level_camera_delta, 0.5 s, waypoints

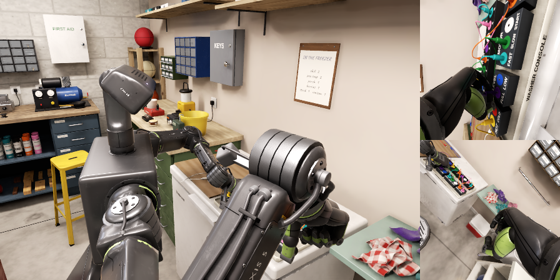R 145 318 348, 0 100 0, 71 0 71, 12, tips 18 28 107, 17 66 108, 6 44 74, -10 40 66, -21 39 60. L 135 624 967, 1 82 57, -100 1 -1, 1, tips 16 -35 106, 18 -57 110, 7 -45 63, -10 -43 56, -22 -42 51. Base. Camera 686, 0 34 94, 100 0 0

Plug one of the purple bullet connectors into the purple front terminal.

R500500500t500499500i500500500m500500500r500500499l500500500 L501484504474502502507t501503501i500494498m499501513r500503509l501502508 B500500500
